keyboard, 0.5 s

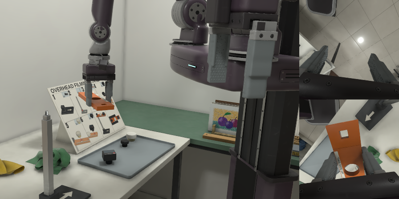R -155 259 1039, 0 100 -1, -89 0 -45, 55. L 123 76 459, 0 100 1, 26 1 -96, 94. Base. Camera 1333, 1 23 97, 100 -4 0

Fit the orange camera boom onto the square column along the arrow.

R> a28 r30 s89 e28 x10
